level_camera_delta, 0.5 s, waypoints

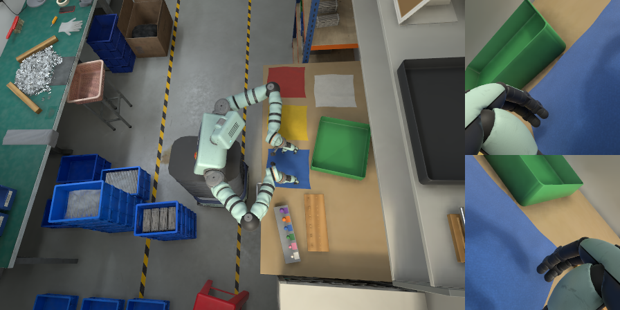R 128 1562 436, 0 100 0, 100 0 -8, 52, tips 13 7 105, 18 72 106, 4 72 105. L 141 1563 620, 0 100 0, -100 0 7, 52, tips 13 -7 105, 18 -71 105, 3 -72 105. Base. Camera 1592, -12 92 37, 99 13 0

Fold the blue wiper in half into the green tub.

R499513500500500500501t500500500i500500500m500500500 L500513500500500500501t500500500m500500500 B500500500
